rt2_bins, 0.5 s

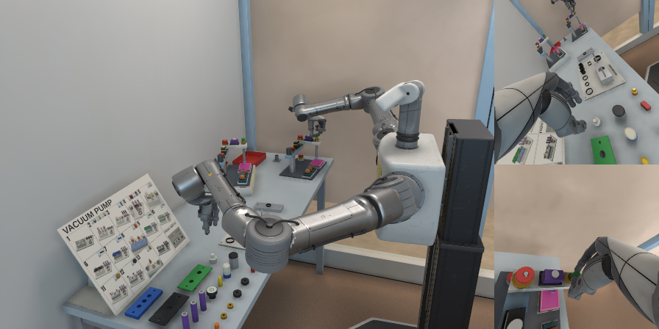R 443 -741 954, -5 -6 -100, -62 -78 8, 4, tips 17 36 122, 19 64 124, 7 47 71, -11 45 64. L 645 217 932, 0 0 -100, -11 99 0, 37, tips 14 -24 134, 26 -77 135, 7 -78 135, -11 -43 71. Base. Camera 145 1240 1583, 31 -88 -36, -95 -31 -5

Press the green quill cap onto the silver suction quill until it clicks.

0 128 128 126 127 129 127 255 128 129 128 129 127 128 128 128 127 128 128 127 128 128 128 128 128 128 164 128 128 128 128 128 128 128 128 128 128 128 128 128 128 128
